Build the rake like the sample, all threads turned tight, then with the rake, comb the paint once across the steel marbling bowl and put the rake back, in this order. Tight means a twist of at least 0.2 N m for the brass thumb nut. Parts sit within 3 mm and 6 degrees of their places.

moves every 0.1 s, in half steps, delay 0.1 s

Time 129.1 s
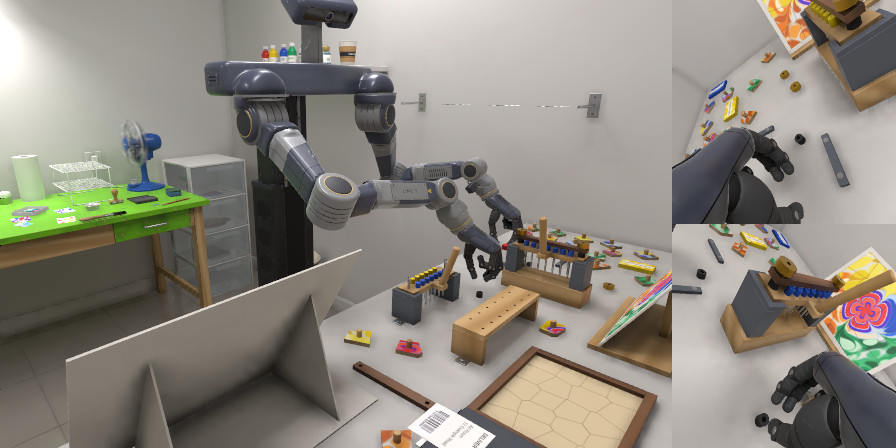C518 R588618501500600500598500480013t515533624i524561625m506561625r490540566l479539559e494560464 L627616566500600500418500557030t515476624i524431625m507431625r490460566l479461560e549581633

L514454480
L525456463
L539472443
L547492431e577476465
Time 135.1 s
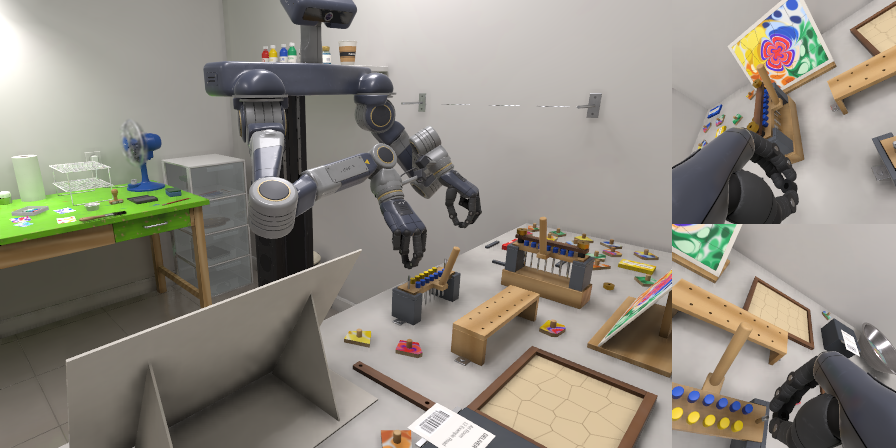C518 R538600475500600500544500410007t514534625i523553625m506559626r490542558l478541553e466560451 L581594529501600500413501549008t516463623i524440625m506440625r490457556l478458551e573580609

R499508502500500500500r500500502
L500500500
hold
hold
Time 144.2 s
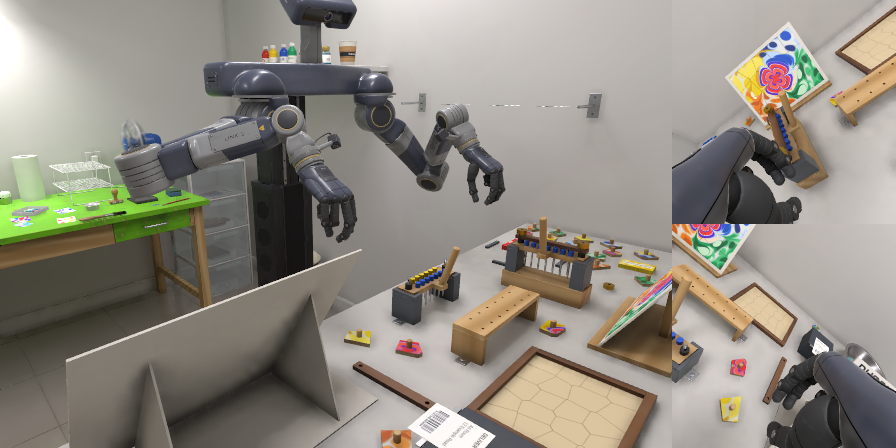C518 R497575457500600500571500430020t515530624i524564625m506565626r490541566l479539560e402543463 L597575534500600500428500569020t515470624i524436625m506435625r490459565l479461559e578574613

L506496507
hold
hold
hold
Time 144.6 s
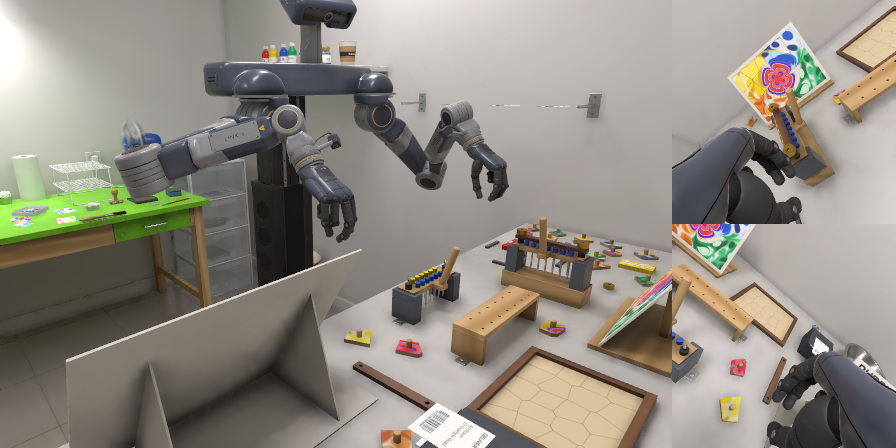C518 R497575457500600500571500430020t515530624i524564625m506565626r490541566l479539560e402543463 L599575536500600500429500570020t515470624i524436625m506435625r490460566l479461560e578574614

hold
R497500501 L498500499
hold
L497500501
hold
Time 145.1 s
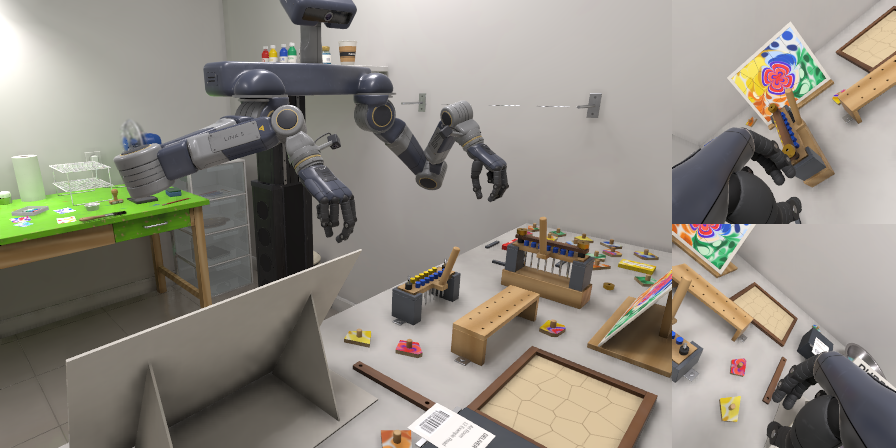C518 R497575457500600500571500430020t515530624i524564625m506565626r490541566l479539560e402543464 L599575535500600500429500570020t515470624i524436625m506435625r490460566l479461560e578574614

hold
hold
B500496500
B501489500
B502480499
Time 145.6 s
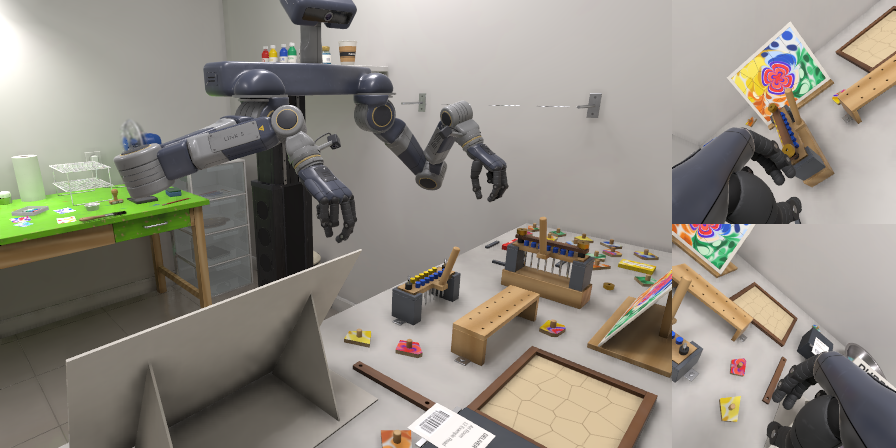C518 R496575457500600500571500430020t515530624i524564625m506565626r490541566l479539560e401543462 L598575535500600500429500570020t515470624i524436625m506435625r490460566l479461560e577574612

R494500495 B503472499
B504465499
B505458499
B506452499
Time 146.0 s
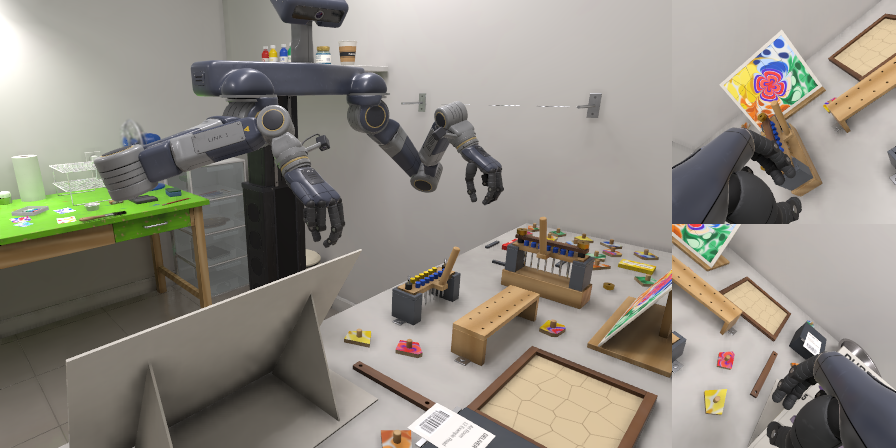C518 R488575446500600500571500429020t515530624i524564625m506565626r490541566l479539560e391543451 L590575524500600500429500570020t515470624i524436625m506435625r490460566l479461560e568574600

B506447499
B506443498
B507439498
B507436498
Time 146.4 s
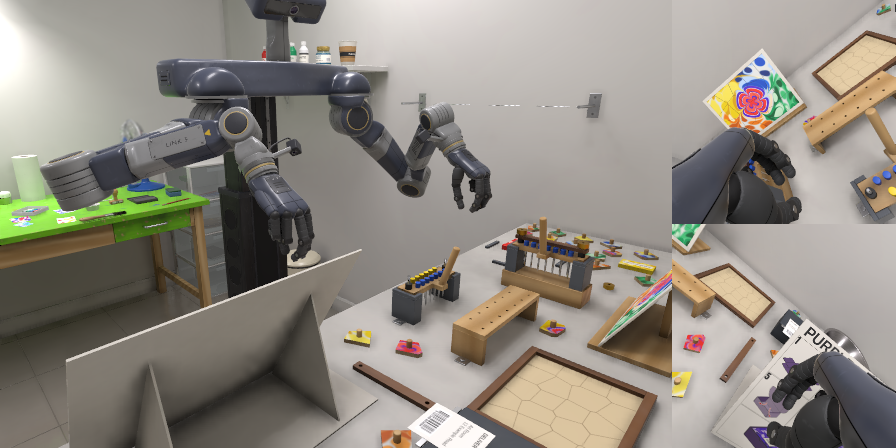C518 R472574427500600500571500429020t515530624i524564625m506565626r490541566l479539560e375543432 L575575505500600500429500571020t515470624i524436625m506435625r490460566l479461560e552574580

B507433498
B508433498
B508433499
B507434499
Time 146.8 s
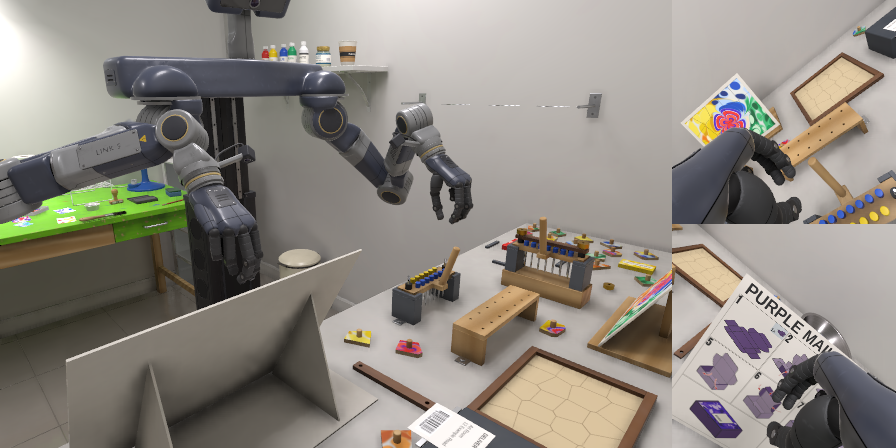C518 R451575401500600500570500429020t515530624i524564625m506565626r490541566l479539560e356543409 L554575478500600500430500571020t515470624i524436625m506435625r490460566l479461560e534574557

B507436498
B507439498
B506443498
B506448499
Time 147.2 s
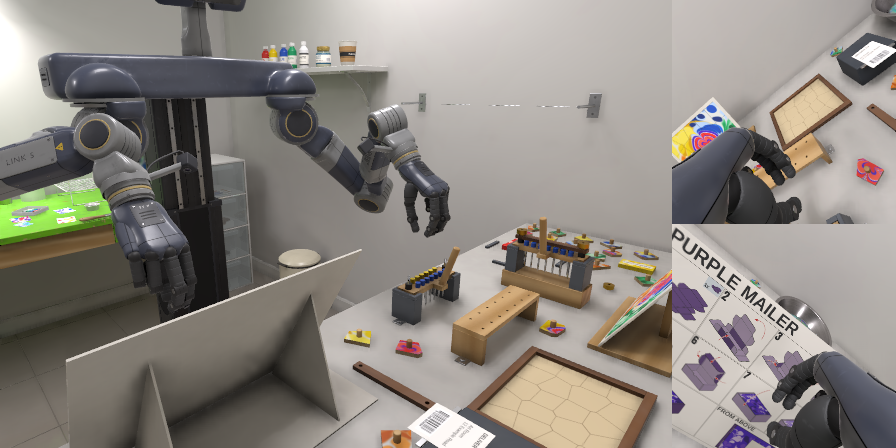C518 R435575382500600500570500428020t515530624i524564625m506565626r490541566l479539560e338543388 L538575459500600500430500571020t515470624i524436625m506435625r490460566l479461560e517574535

B506453499
B505459499
B503467499
B503474499
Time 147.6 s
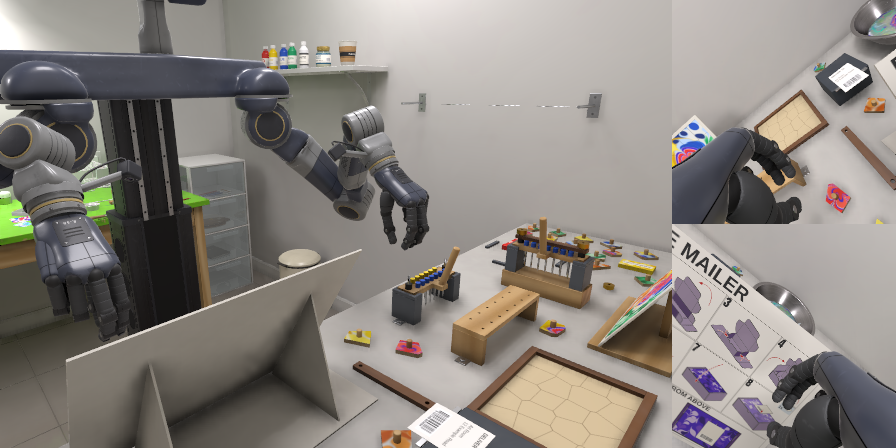C518 R422575367500600501570500428020t515530624i524564625m506565626r490541566l479539560e327543374 L525575443500600500430500572020t515470624i524436625m506435625r490460566l479461560e506574521

B502481499
B501489500
hold
hold
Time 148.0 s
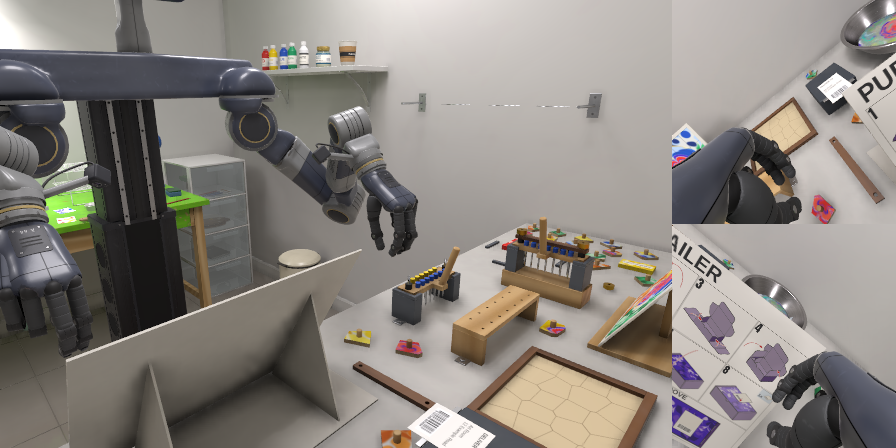C518 R417575361500600501570500428020t515530624i524564625m506565626r490541566l479539560e323543370 L521575437500600500430500572020t515470624i524436625m506435625r490460566l479461560e502574516

L502506501500506500500t500503500i500497500m500498500
L501510494500514500500t500508500i500493500m500494500
L498514486500524500500t500507500m500494500
L499520482500530500500
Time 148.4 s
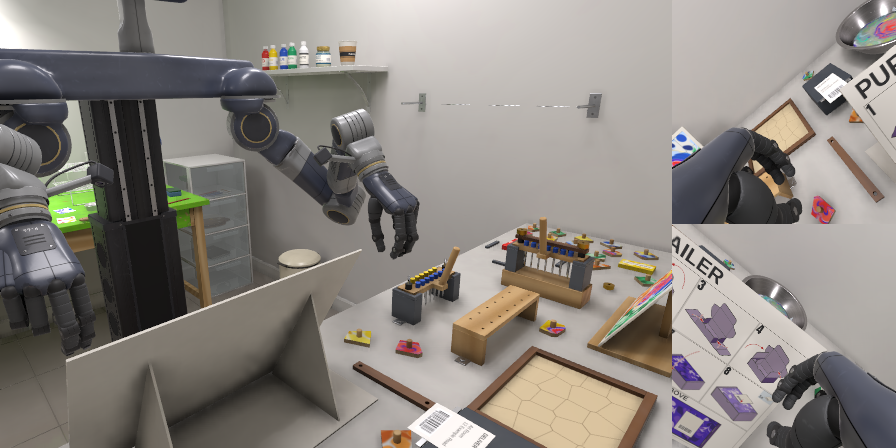C518 R418574362500600500570500428020t515530624i524564625m506565626r490541566l479539560e323543370 L522576437500600500436500577029t515475624i524431625m506431625r490460566l479461560e501575517

L501524483500532500500
L501526483498534499500
L502526481498536499500
L500524480500536500500
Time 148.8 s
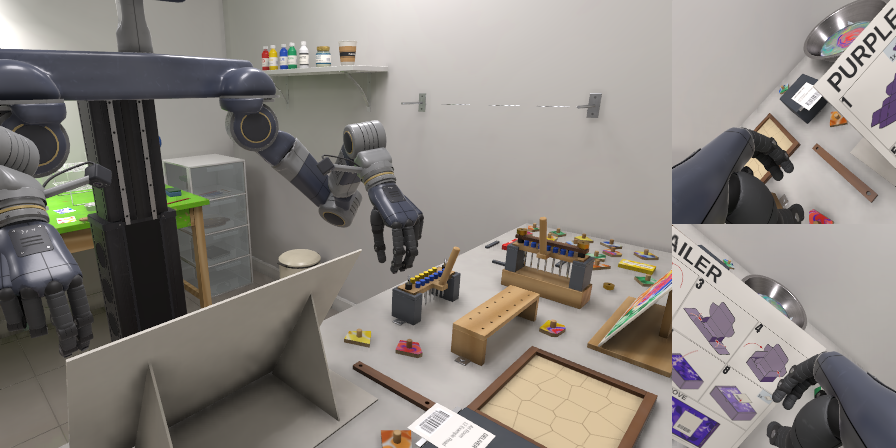C518 R418575362500600500570500428020t515530624i524564625m506565626r490541566l479539560e323543370 L522582432500600500457500590034t515478624i524429625m506429625r490460566l479461560e499576517

L500524480500536500500e504496500
L500526480498536499500e507494499
L500526480498536499500
L500526480500536500500
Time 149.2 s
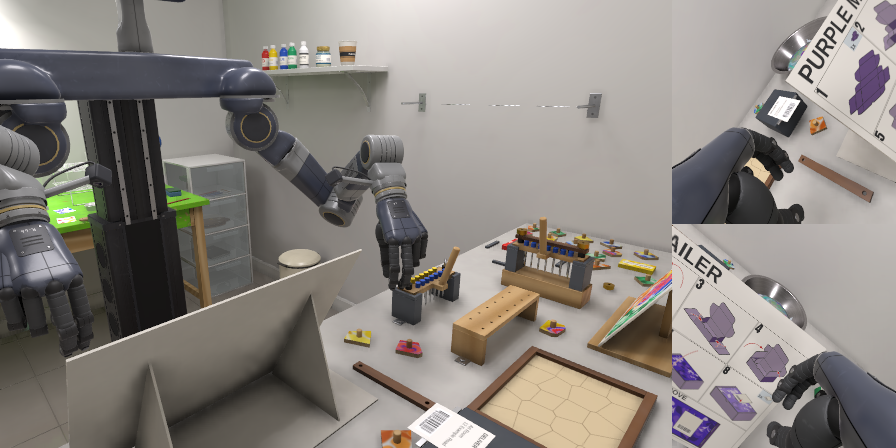C518 R418575362500600500570500428020t515530624i524564625m506565626r490541566l479539560e323543370 L522588427500600500487500599034t515478624i524429625m506429625r490460566l479461560e501575517

L502526481500536500500
L502526481500536500500
L500524480500536500500
L500524480498536499500
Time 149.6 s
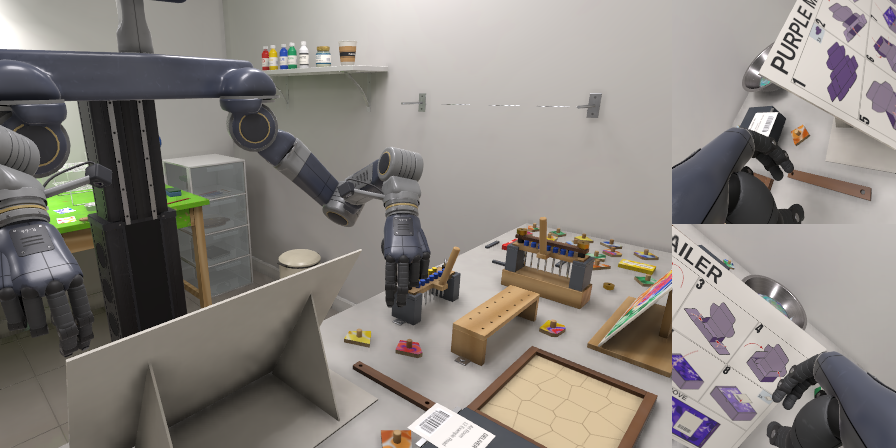C518 R418575362500600500570500428020t515530624i524564625m506565626r490541566l479539560e323543370 L523594422500600501514499599034t515478624i524429625m506429625r490460566l479461560e504574513

L500524480498536499500
L500526480500536500500
L502526481500534500500
L502526481500534500500
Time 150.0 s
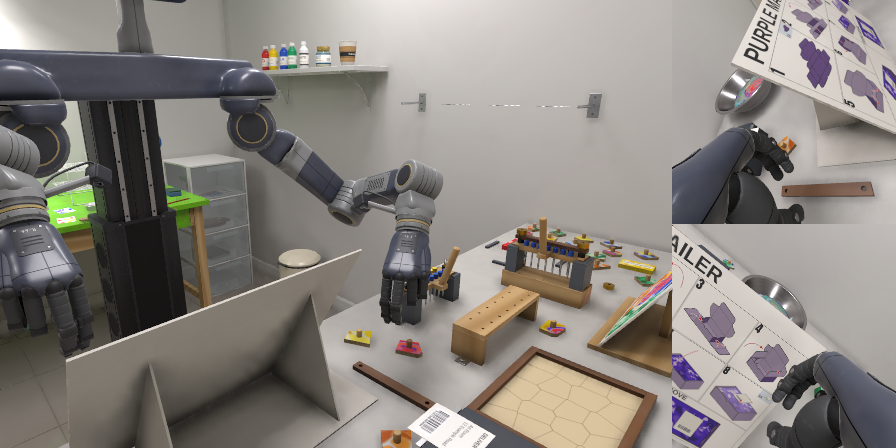C518 R418575362500600500570500428020t515530624i524564625m506565626r490541566l479539560e323543370 L523600417500600500540500592034t515478624i524429625m506429625r490460566l479461560e507572507

L499528482500536500500e519482467
L499534482500536500500
L502544481498534499500
L501554483498530499500
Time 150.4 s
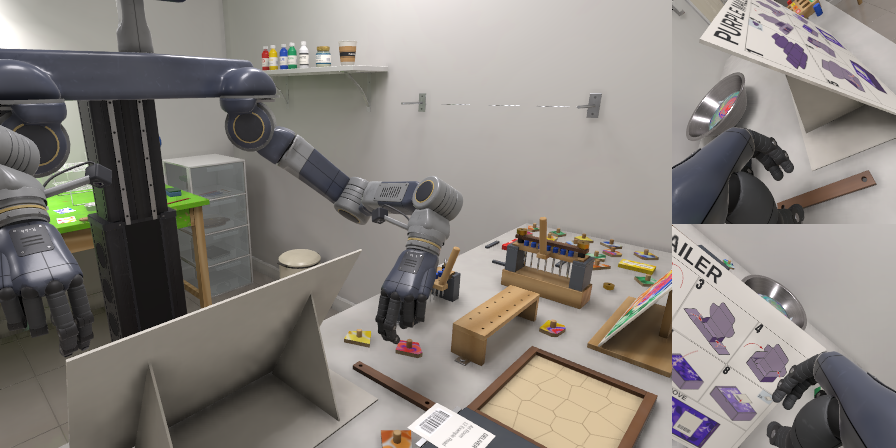C518 R418575362500600500570500428020t515530624i524564625m506565626r490541566l479539560e323543370 L523608413500600500563500578034t515478624i524429625m506429625r490460566l479461560e511569499

L500554491500520500500
L499546497500510500500
L497526501
L499508502
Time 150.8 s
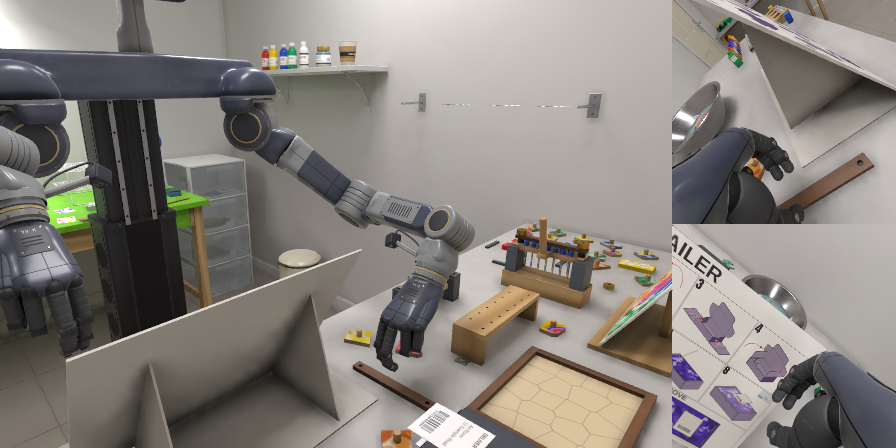C518 R418575362500600500570500428020t515530624i524564625m506565626r490541566l479539560e323543370 L523618411499600500571500571034t515478624i524429625m506429625r490460566l479461560e510570495

hold
hold
L499498502
hold
L499498502
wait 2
L497518501t500499500m500501500
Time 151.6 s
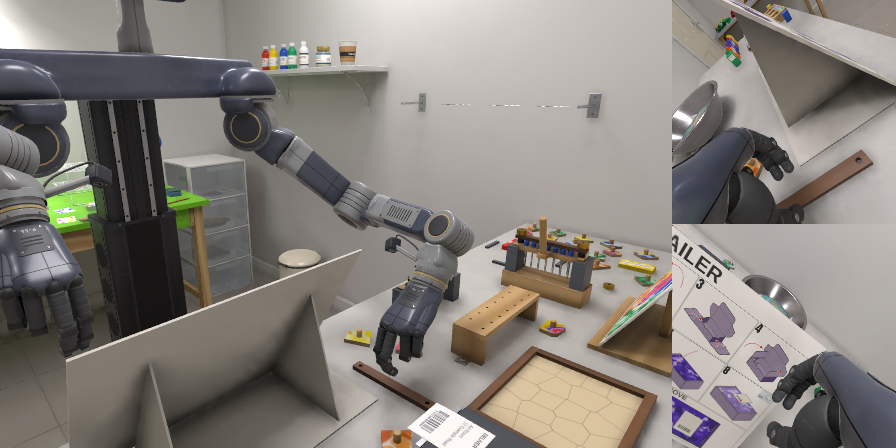C518 R418575362500600500570500428020t515530624i524564625m506565626r490541566l479539560e323543370 L524618411499600500570500571034t515478624i524429625m506429625r490460566l479461560e510570495

L496538498t500494499i499502500m500503499r500500499l500500499
L496546500t500497500i500502500m500503500r500500501l500499500e494508493
L496540500t500498500i500501500m500501500r500500501l500499500
L497530501t500495499i500502499m500503499r500500498l500500499
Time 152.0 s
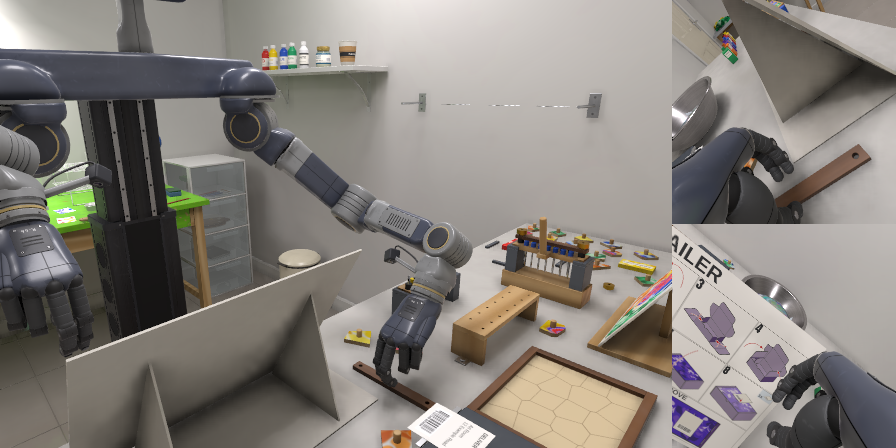C518 R418575362500600500570500428020t515530624i524564625m506565626r490541566l479539560e323543370 L523626411499600500570500571028t515474624i524430625m506431625r490460566l479461559e508572494

L499520502t500501500i500499500m500501500r500499500l500501500
L499508502t500497500i500502500m500502500r500500499l500500499
Lt500502501i500501501m500500501r500500501l500500501
Lt500499500i500500501m500501500
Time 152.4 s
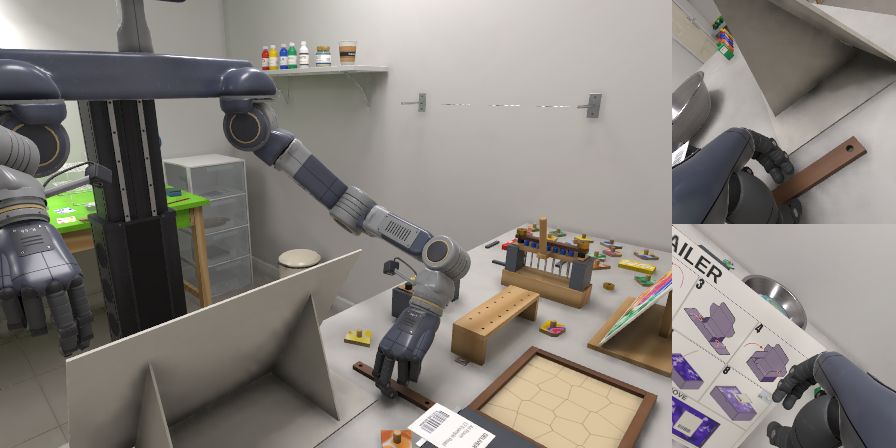C518 R417575362500600500570500428020t515530624i524564625m506565626r490541566l479539560e323543370 L523629411500600500570500571025t515472624i524432625m506433625r490460566l478461559e507573493

Lt500494499i500502500m500503499r500500498l501500499
Lt500497500i500504500m500504500r500500501l501500500
Lt500498501i500505500m500504501r500500501
Lt500503501i500505500m500499501l500500501
Li500506500
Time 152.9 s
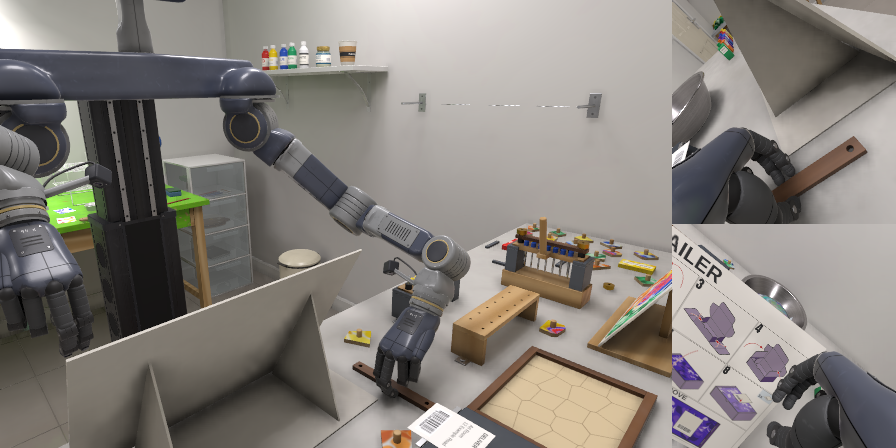C518 R417575362500600500570500428020t515530624i524564625m506565626r490541566l479539560e323543370 L523629411499600500570500571018t515470624i524436626m506436626r490460566l479461559e507573493

Li500503500
Lt500495499m500504499r500500499
Lt501489497i499502498m500507498r500500497l500500498
Lt501486496i499504498m500508497l501500497
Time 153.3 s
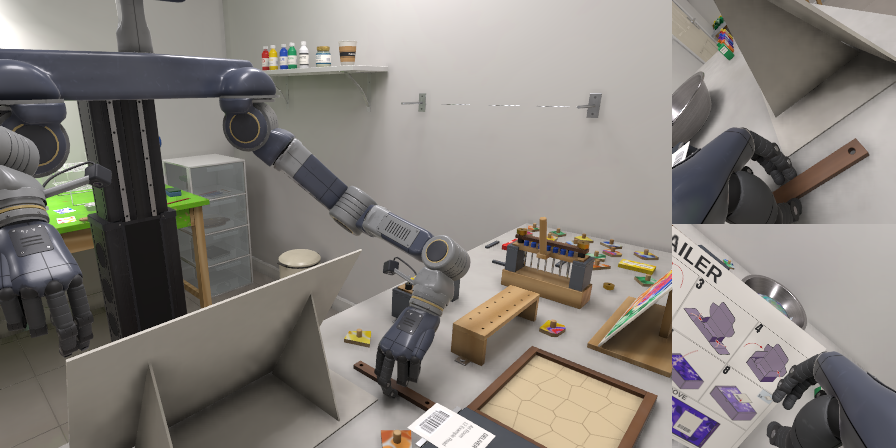C518 R417575362500600500570500428020t515530624i524564625m506565626r490541566l479539560e323543370 L523629411499600500570500571018t515470624i524438626m506437625r490460566l479461560e507573493

L499498502t501489497m500505498r500500497
L499484502r500500497l501499497
L499468502r500500497
L498446504r500500497l500500498
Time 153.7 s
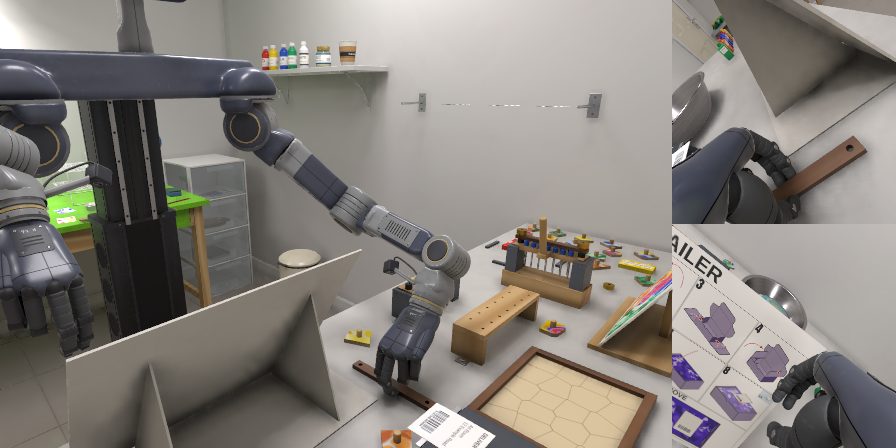C518 R418575362500600500570500428020t515530624i524564625m506565626r490541566l479539560e323543370 L523626411500600500570500571016t515468624i524437625m506438625r490460561l479460555e508573494

L499428508500498500500r500500497l500500498
L497416525500492500500e512482532
L496418549500482500500r500499497l500499498e503490556
L495436574500472500500
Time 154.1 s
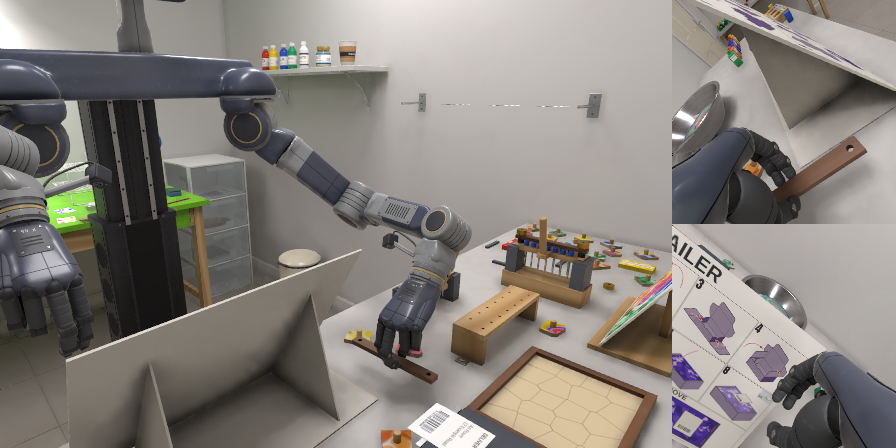C518 R418575362500600500570500428020t515530624i524564625m506565626r490541566l479539560e323543371 L523609416500600500565500576016t515468624i524437625m506438625r490460558l479460553e510570502

L494458592500466500500
L493472598500464500500r500499499l500499499
L493478598501464503500
L496478597501464503500
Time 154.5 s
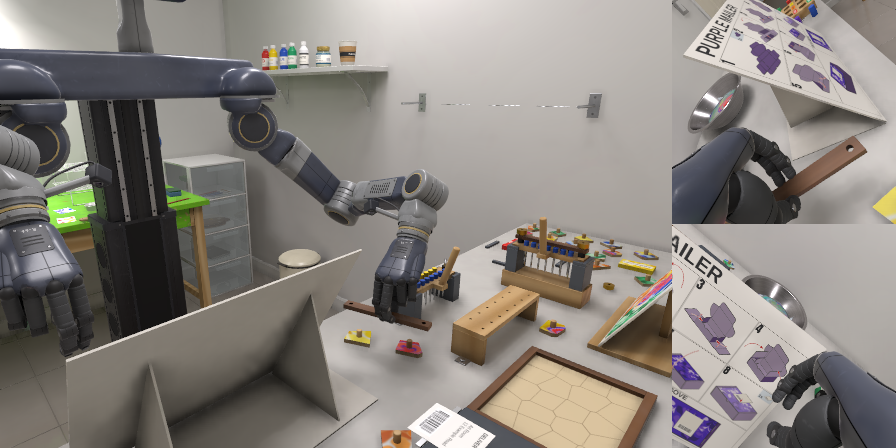C518 R418574362500600500570500428020t515530624i524564625m506565626r490541566l479539560e323543370 L522603434500600499546500589016t515468624i524437625m506438625r490459557l478459552e498576520

L497480595502464501500r499499499e434520563
L502480589502464501500e437514553
L509478583500464500500e442512540
L516478575500464500500
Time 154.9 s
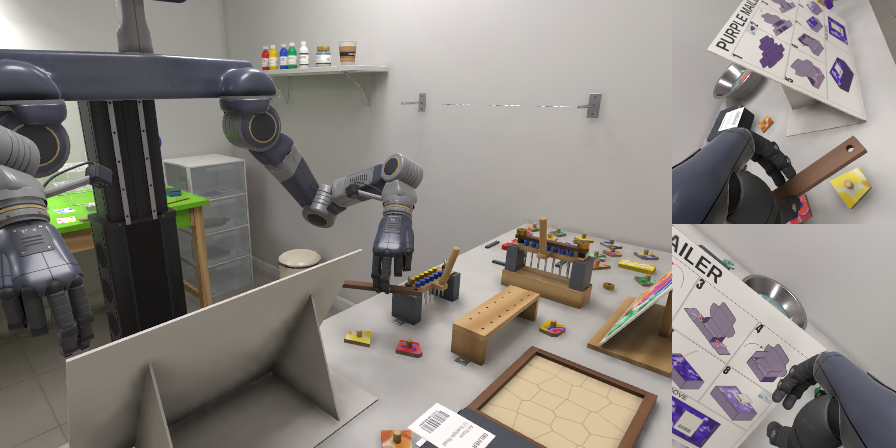C518 R418575362500600500570500428020t515530624i524564625m506565626r490541566l479539560e323543370 L522597456500600499516501599016t515468624i524437625m506438625r490458556l478458551e483581531

L523480570502464501500
L528480563502464501500
L533480559502464501500
L537478554500464500500
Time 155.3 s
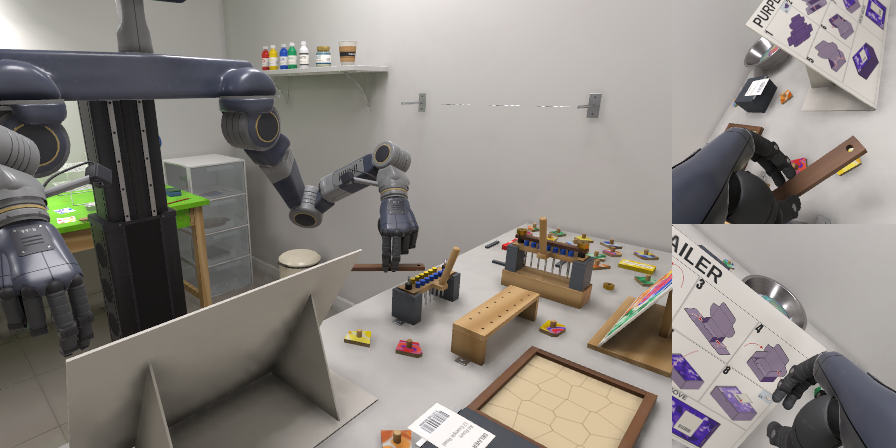C518 R418575362500600500570500428020t515530624i524564625m506565626r490541566l479539560e323543370 L528593470500600500488500599016t515468624i524437625m506438625r490458556l478458551e476581535

L541478549500464500500
L544478544500464500500e502502495
L549478542501462498500e509502491
L552480536500464500500e517502488
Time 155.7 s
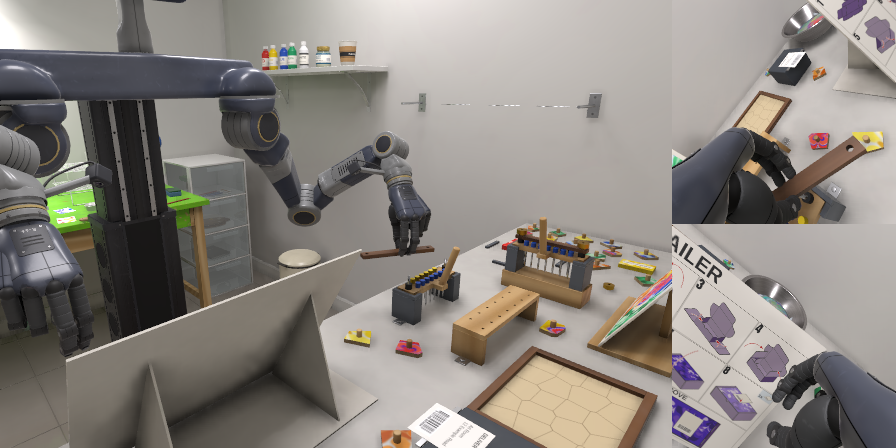C518 R418574362500600500570500428020t515530624i524564625m506565626r490541566l479539560e323543370 L536589479500600499465501594016t515468624i524437625m506438625r490458556l478458551e476581535

L554482535500464500500e520498489
L555494534500464500500
L553510533501464498500
L541538525501472498500e493522473
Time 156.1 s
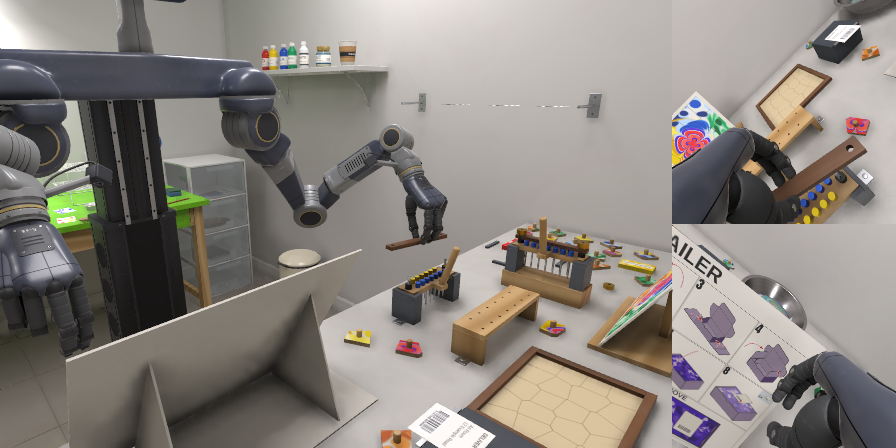C518 R418575362500600500570500428020t515530624i524564625m506565626r490541566l479539560e323543370 L549587486499600499440500580016t515468624i524437625m506438625r490458556l478458551e479581534

L528560517501482498500e478540451
L512564508500490500500e475540449
L502552501e476526465
L497528501
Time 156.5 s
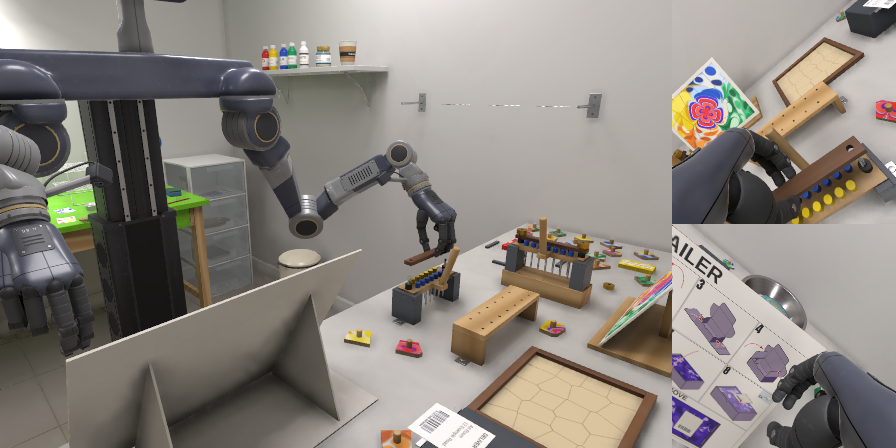C518 R418575362500600500570500428020t515530624i524564625m506565626r490541566l479539560e323543370 L554599489499600499431500572016t515468624i524437625m506438625r490458556l478458551e475588525

hold
hold
hold
L496500500
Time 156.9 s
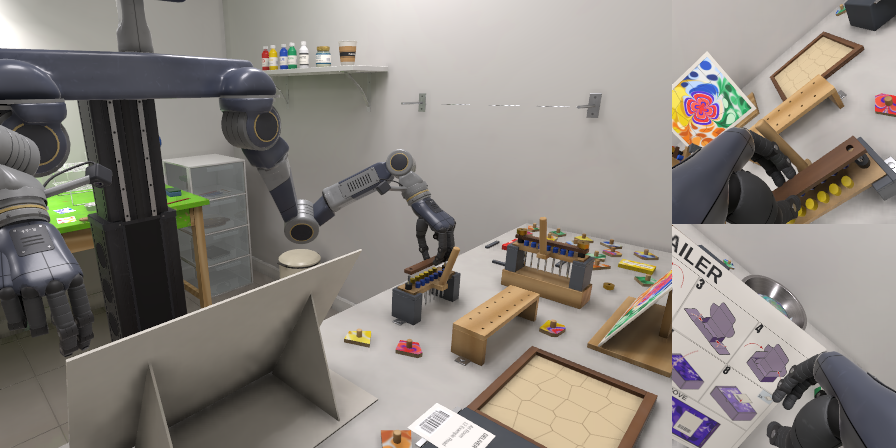C518 R418575362500600500570500428020t515530624i524564625m506565626r490541566l479539560e323543370 L554601489500600499431500572016t515468624i524437625m506438625r490458556l478458551e474589524

L494500499501502498500e499506488
L494502499e499508482
L496504500500502500500e500506485
L499506502
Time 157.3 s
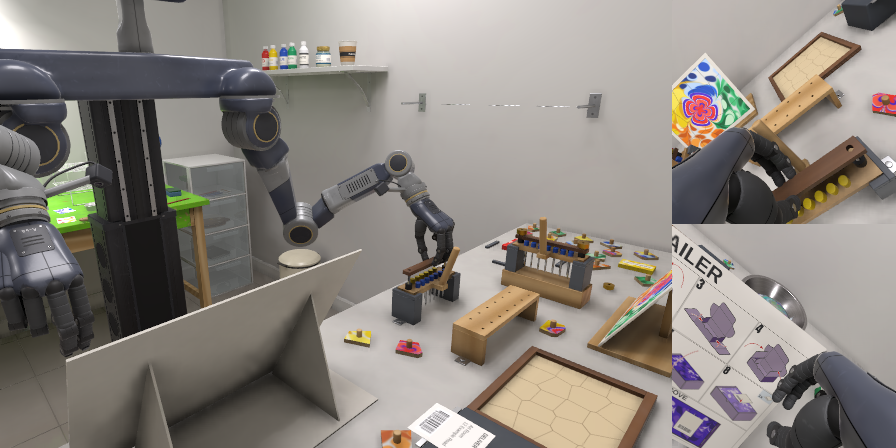C518 R418575362500600500570500428020t515530624i524564625m506565626r490541566l479539560e323543370 L553602489500600500432500573016t515468624i524437625m506438625r490458556l478458551e473590521

L499508502
L497508501
L497508501
hold
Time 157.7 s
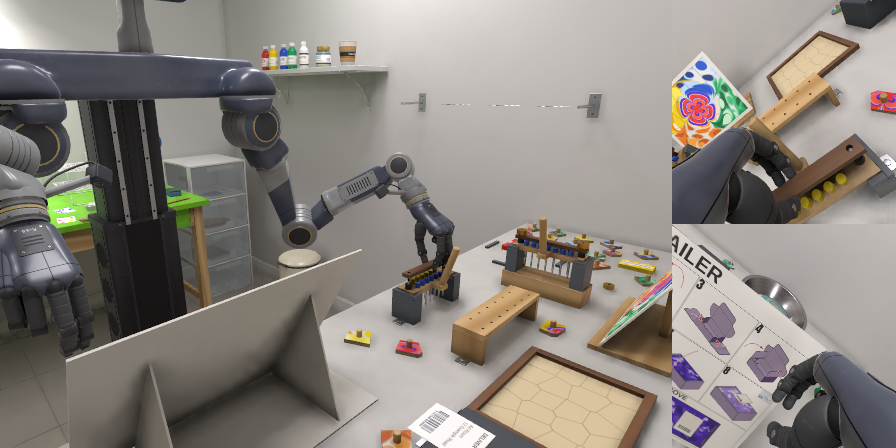C518 R418575362500600500570500428020t515530624i524564625m506565626r490541566l479539560e323543370 L553604489500600500432500573016t515468624i524437625m506438625r490458556l478458551e472591521

hold
hold
L499506502
L499512502
L499514502
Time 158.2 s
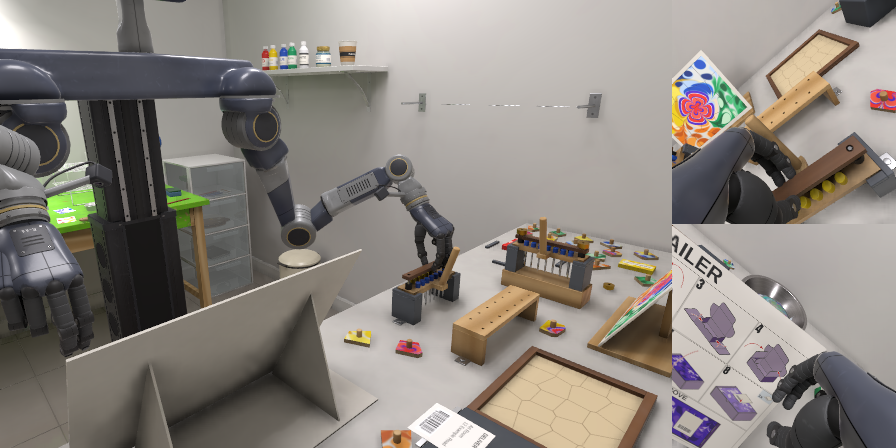C518 R418575362500600500570500428020t515530624i524564625m506565626r490541566l479539560e323543370 L553606489500600500432500573016t515468624i524437625m506438625r490458556l478458551e472591520

L497512501
L498508499
hold
hold
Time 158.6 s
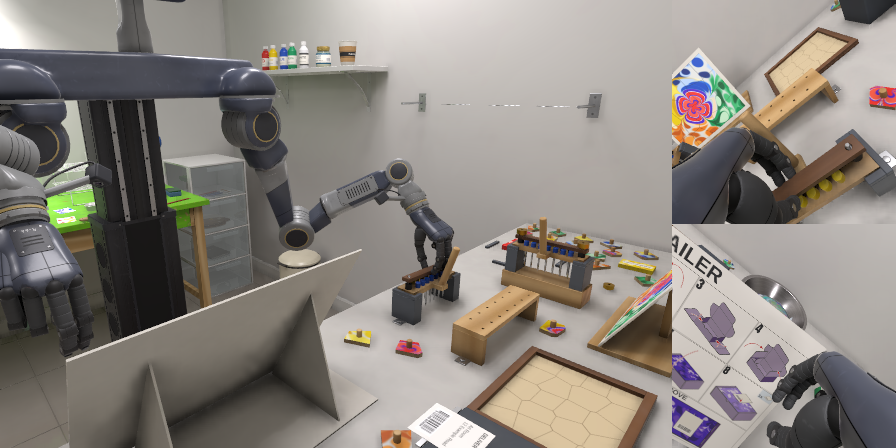C518 R417575362500600500570500428020t515530624i524564625m506565626r490541566l479539560e323543370 L553607489500600500432500573016t515468624i524438625m506438625r490458556l478458551e471592519

R499482502 L499502502t501492498i500503499r500499500
R498462504 L499500502t500497500i500501500m500501500r500499500
R490446508 L499494502t500501500i500499500m500499500r500501500
R479442517 L497486501t500502500i500498500m500498500r500501500
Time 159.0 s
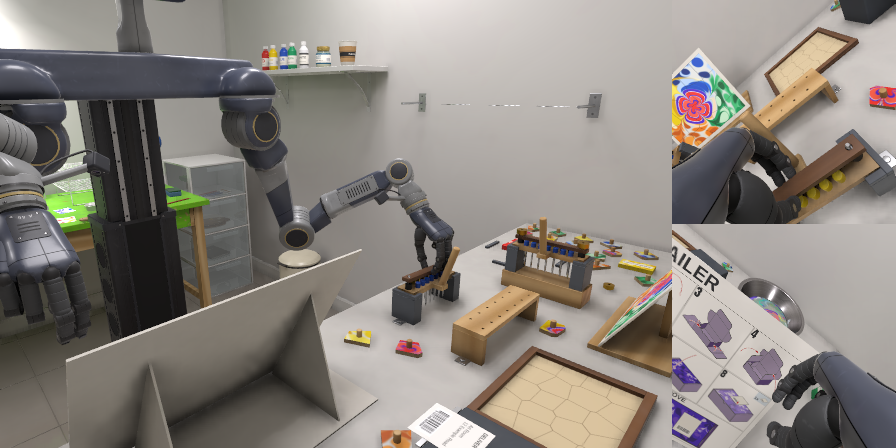C518 R416566363500600500569500428020t515530624i524564625m506565626r490541566l479539560e324539369 L553606489500600500432500573018t515470624i524437625m506437625r490458556l478458551e471592520

R472456523 L497466501t500503500i500497500m500497500
R470474522 L497446501t500503500i500497500m500497500
R480488515e484490515 L498426499i500497500m500497500r500501502l500501501
L497412497t500502500m500498500r500501504l501503503
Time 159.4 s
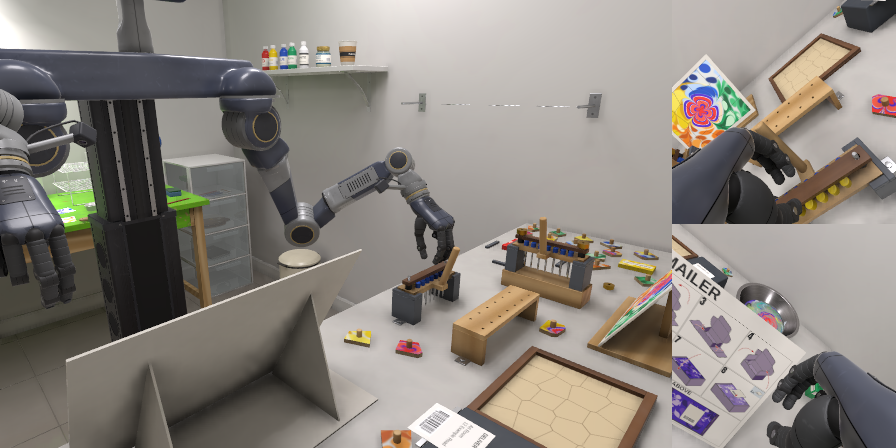C518 R412561366500600500569500428020t515530624i524564625m506565626r490541566l479539560e320536372 L553596489500600500432500573024t515473624i524433625m506433625r490459557l478459552e476589523

L491408485t500502500m500498500l501502505
L480410471i500499500r500501506l500500504
L467426452l500500503e540472509
L455444436500498500500r500500504
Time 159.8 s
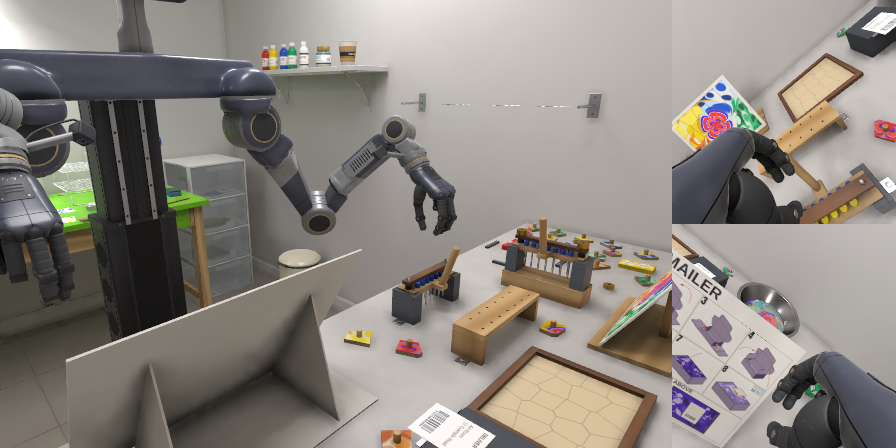C518 R412561366500600500570500428020t515530624i524564625m506565626r490541566l479539560e320536371 L549577483500600500432500573027t515474624i524432625m507432625r490460563l478460557e486582526

L449468424r500500502l500500502
L445486418r500500502
L444498415l501500502
L446504416
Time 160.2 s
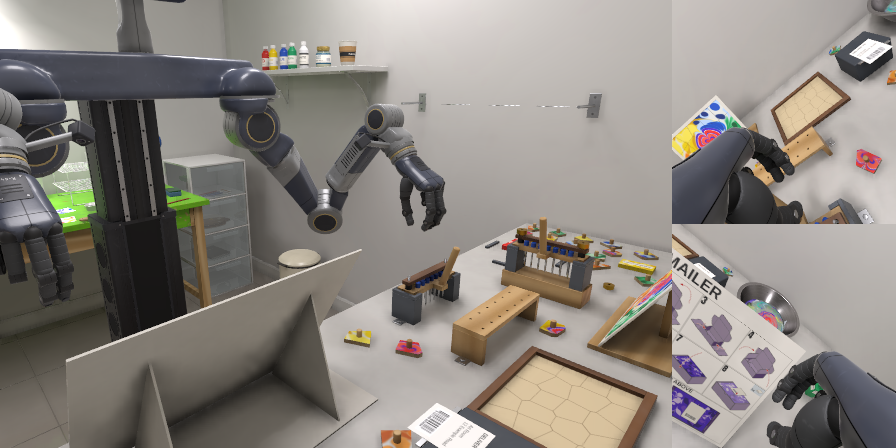C518 R412561366500600500570500428020t515530624i524564625m506565626r490541566l479539560e320536371 L538573465500600500431500573028t515474624i524432625m507432625r490460566l478460559e490582521

L446504416500498500500e517502468
L445504418e519498467
L448504421e521496463
L452504428
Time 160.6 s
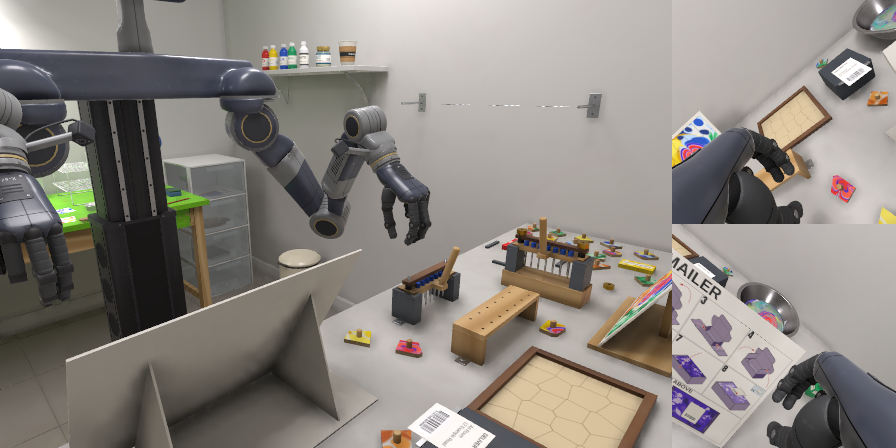C518 R412561366500600500570500428020t515530624i524564625m506565626r490541566l479539560e320536372 L527574447500600501430500572028t515474624i524432625m507432625r490460566l479461559e494582513

L462502443
L473500462
L484500482
hold
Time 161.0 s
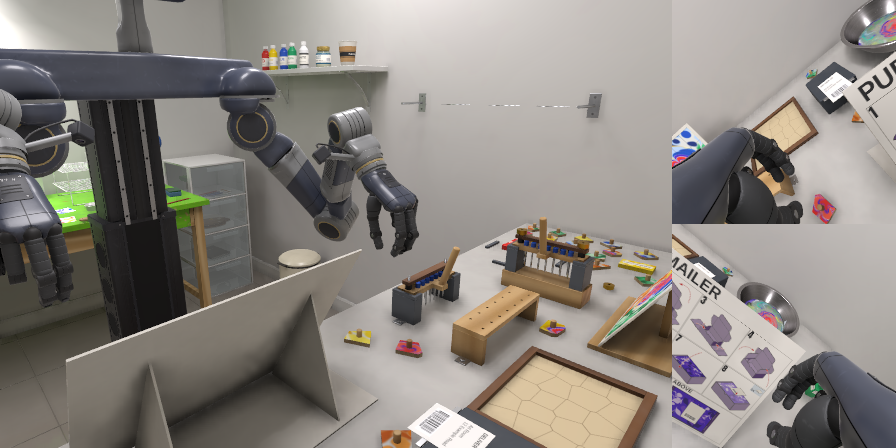C518 R412561366500600500570500428020t515530624i524564625m506565626r490541566l479539560e320536372 L521575437500600501430500572028t515474624i524432625m507432625r490460566l479461559e497581507

L499500502
hold
R499498502
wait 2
B501505500
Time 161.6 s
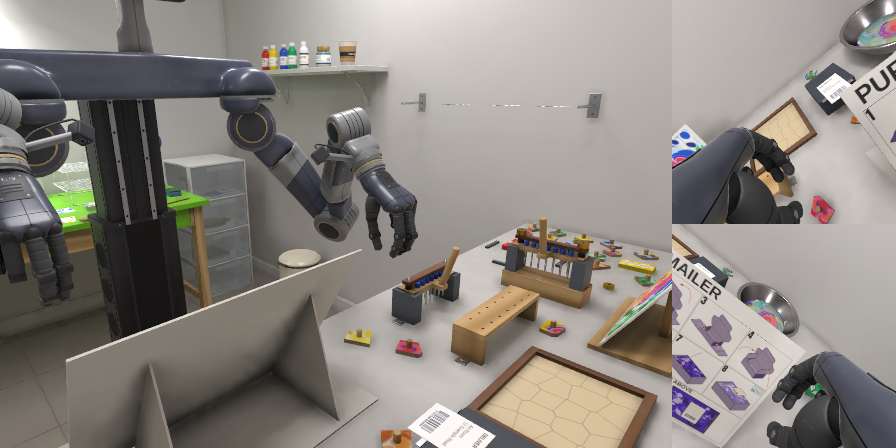C518 R412561366500600500570500428020t515530624i524564625m506565626r490541566l479539560e320536372 L521575437500600500431500572028t515474624i524432625m507432625r490460566l479461559e497581507

B501512500
B501518500
B502524500
B503530500
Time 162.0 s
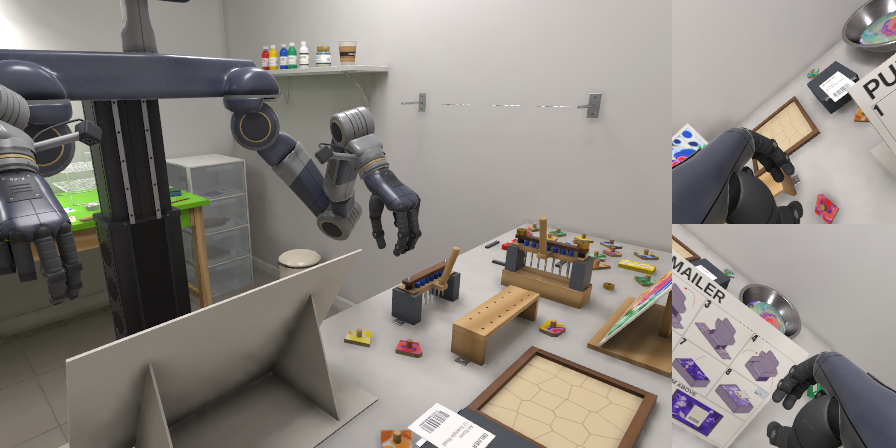C518 R417561371500600500570500428020t515530624i524564625m506565626r490541566l479539560e326536376 L526575441500600501431500572028t515474624i524432625m507432625r490460566l479461559e503581512

B503536500
B503541500
B504546500
B505550500
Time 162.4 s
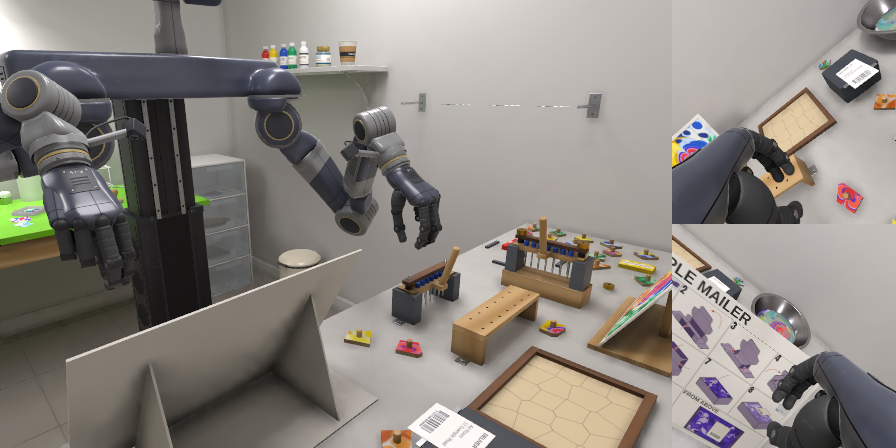C518 R429561380500600500570500428020t515530624i524564625m506565626r490541566l479539560e339536387 L537575451500600501431500572028t515474624i524432625m507432625r490460566l479461559e516581523

B505554500
B505558500
B505562500
B506565500
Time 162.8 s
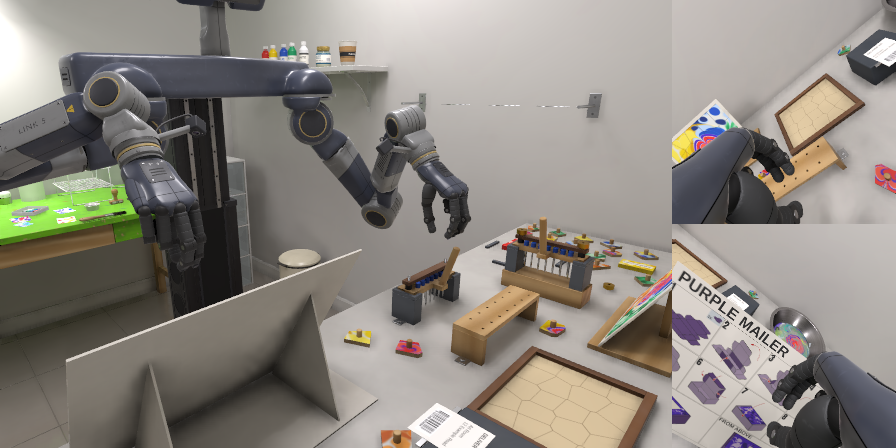C518 R448561395500600500570500428020t515530624i524564625m506565626r490541566l479539560e359536403 L557575466500600501431500572028t515474624i524432625m507432625r490460566l479461559e536581539

B506567500
B506569500
B506571500
B506572500
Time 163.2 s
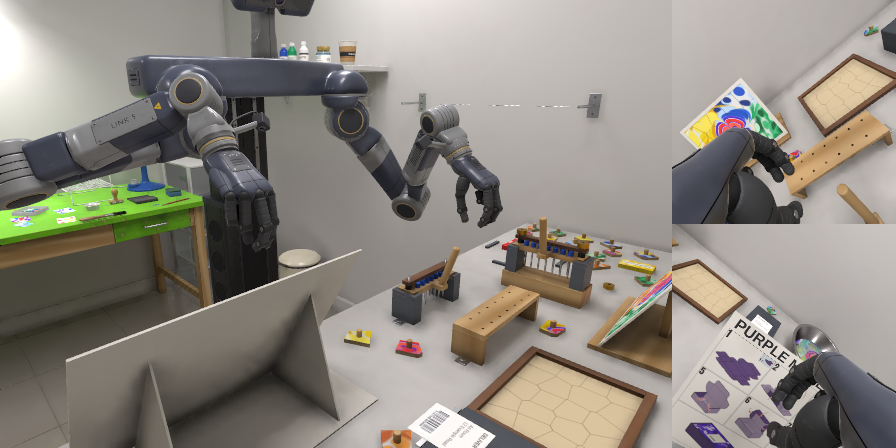C518 R474561417500600500570500428020t515530624i524564625m506565626r490541566l479539560e382536422 L583575487500600500431500572028t515474624i524432625m507432625r490460566l479461559e560581558

B506572500
B506571500
B506571500
B506570500
